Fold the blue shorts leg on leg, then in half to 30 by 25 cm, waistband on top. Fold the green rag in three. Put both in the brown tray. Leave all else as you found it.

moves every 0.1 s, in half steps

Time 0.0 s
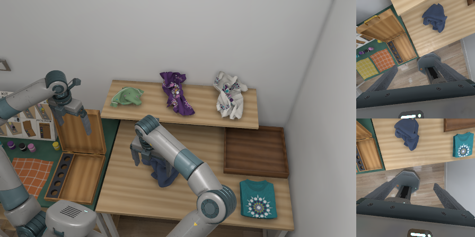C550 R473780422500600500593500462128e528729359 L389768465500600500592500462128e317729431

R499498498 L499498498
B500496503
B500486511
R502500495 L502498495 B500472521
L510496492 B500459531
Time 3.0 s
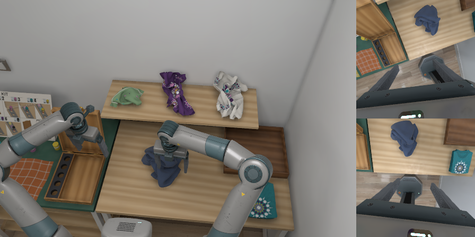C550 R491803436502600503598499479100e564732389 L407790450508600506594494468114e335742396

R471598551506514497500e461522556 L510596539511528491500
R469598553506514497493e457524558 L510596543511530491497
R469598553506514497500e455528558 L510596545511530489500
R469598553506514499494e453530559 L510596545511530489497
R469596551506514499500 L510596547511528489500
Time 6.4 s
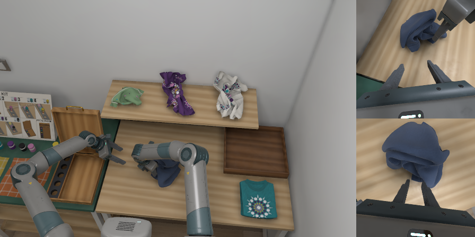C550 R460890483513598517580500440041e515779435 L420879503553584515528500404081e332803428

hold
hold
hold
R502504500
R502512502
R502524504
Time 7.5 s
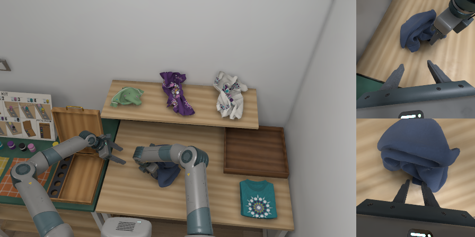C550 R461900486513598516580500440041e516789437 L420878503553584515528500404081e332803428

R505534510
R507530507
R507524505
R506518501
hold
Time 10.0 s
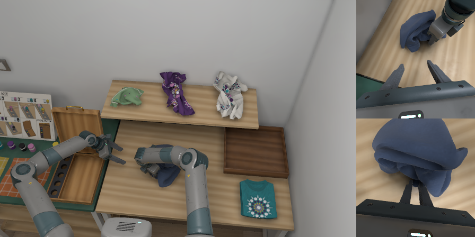C550 R462904488513598516580499440020e516794438 L420878503553584515528500404081e332803428

hold
R500504498500500502494
hold
R500504498500500500494
R502504498502500500494
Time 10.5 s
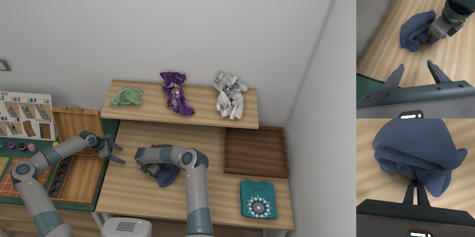C550 R462904488513598516580500439010e516794438 L420878503553584515528500404081e332803428

R500504498502500500495
hold
R500504498500500502500
hold
hold
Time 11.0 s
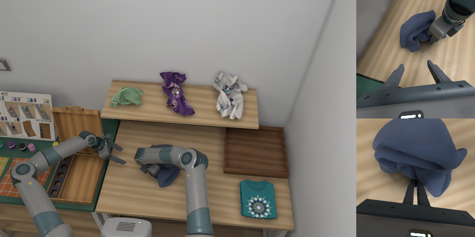C550 R462904488513598517580500439010e515794438 L420878503553584515528500404081e332803428

R497500490500496502500 L508502501
R492496481500492502500 L514508505
R487488465500484502500 L525516510
R484480453500480500500 L533522513
R485472447500474500500 L538526515500502502500
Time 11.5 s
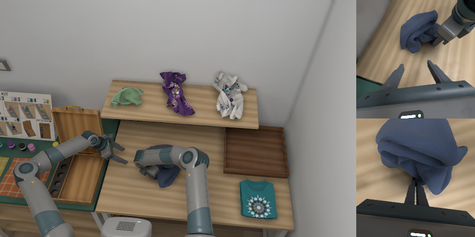C550 R460903484511598518584500446004e517791438 L423881505553584515528500404081e335805430

R489472445500472500500 L540528514e541514528
R497470446500470502500e521464492 L538528515e541514528
R505470443500470502500 L537530513500500500500e541518528
R513468445500470502500 L535526513
R517472446498470502500 L535526511
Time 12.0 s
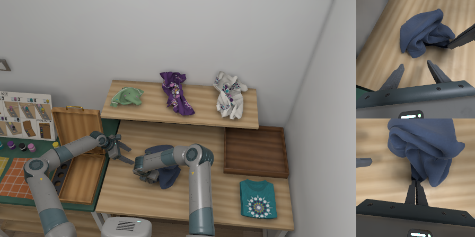C550 R459897472506598520594501465004e521782436 L431887508552584514527500404081e342807436

R522476454498474502500 L531524509
R520480460498478502500 L527520508
R519484470500484500500 L519514506
R514488479500488500500 L512508503
R509492485
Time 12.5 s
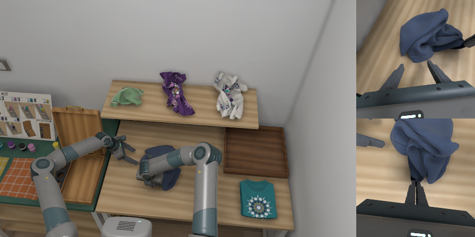C550 R463893465502598521598502480004e528777434 L436892510552584514527500404081e347810438

hold
hold
hold
L508502499500502500497
L514506503500506502493
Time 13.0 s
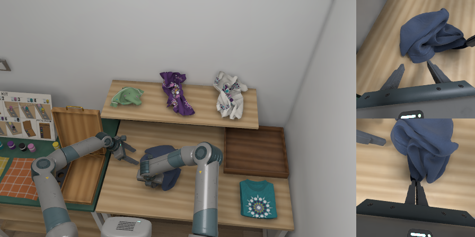C550 R463893464502598521598502481004e529777434 L437892510553584514526500404074e347810439

L523512506500510502500
L527518510500514504495
L529524509498516504500
L529526507498516504500
R502498498 L529528505500512504500
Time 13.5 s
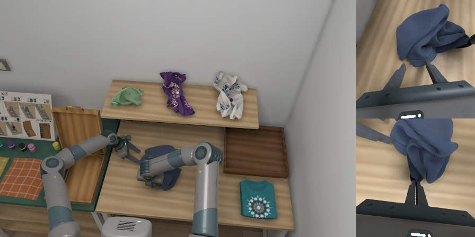C550 R463893464502598521598502481004e529777434 L442897513552585508516499401069e355815442

L526530504500508502500
L522530504e535520513
L518526502
L512522501
L508514499
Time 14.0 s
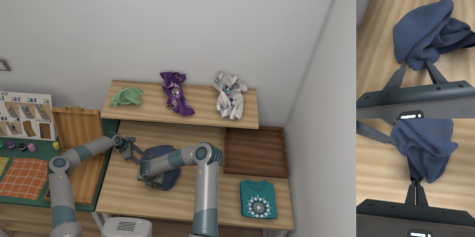C550 R463893464502598521598502481004e529777433 L446903514551586507514499401069e361819445

hold
hold
hold
hold
L504504498500500502489
hold
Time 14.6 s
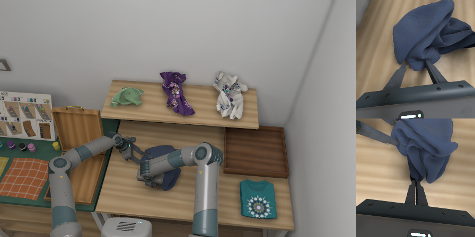C550 R463893464502598521598502481004e529777433 L446903514551586506514499401058e362819445

L502504498
hold
L500504498502500500500
hold
hold
hold
